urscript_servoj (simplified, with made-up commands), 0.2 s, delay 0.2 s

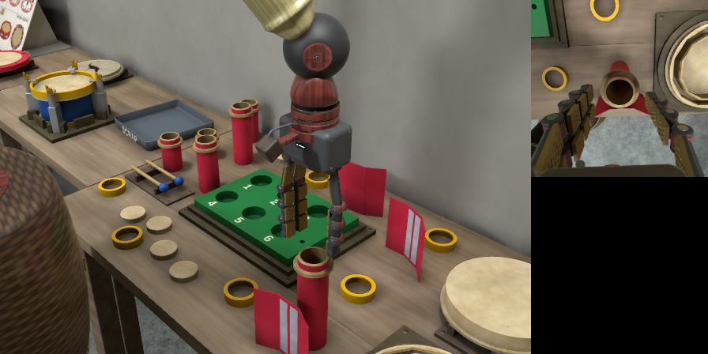R joints 35 12 41 90 0 37 -44, 469 -305 216, 0 0 -100, 15 -99 0, 64. Torso joints 408. Base. Camera 12 -890 732, 47 73 -50, 83 -55 -2
servoj([0.6107, 0.2021, 0.7162, 1.5781, 0.0060, 0.6390, -0.7641])
rq_move(131)
set_torso([0.408])
set_base([0.000, 0.000, 0.0000])

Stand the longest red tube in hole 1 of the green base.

servoj([0.6116, 0.2398, 0.7374, 1.5654, 0.0063, 0.5935, -0.7653])
